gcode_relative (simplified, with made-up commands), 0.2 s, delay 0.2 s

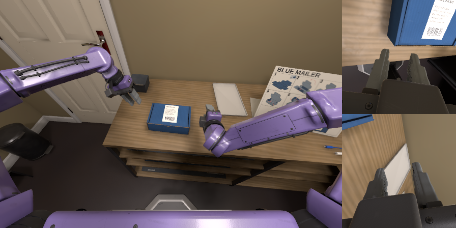R 493 -169 169, 91 -11 -40, 40 -5 91, 40. L 535 165 192, -4 -38 -92, -11 -92 38, 30. Base. Head 0 52. Camera 125 1 622, 62 0 -79, 0 -100 0

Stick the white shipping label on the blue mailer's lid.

T2 G91 G1 X0.2 Y0.3 Z0.2
